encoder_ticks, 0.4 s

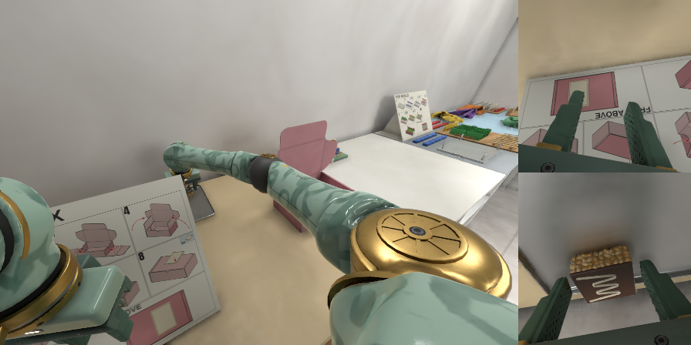R joints 91 37 -74 51 83 -81 63, 744 -411 805, 39 -18 -90, 41 91 -1, 69. L joints 106 6 -76 108 134 -124 95, 411 -49 935, 6 -7 -100, 76 65 0, 41. Torso joints 190. Base. Head -57 31. Camera 184 -76 1245, 46 -72 -52, -84 -54 0
3083,2474,1210,2634,2994,1128,2763,69,3256,2115,1178,3271,3569,638,3133,41,190,0,0,2048,1397,2405

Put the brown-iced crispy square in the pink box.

3084,2473,1211,2632,2995,1126,2762,47,3256,2115,1178,3271,3569,638,3132,41,190,0,0,2048,1399,2407
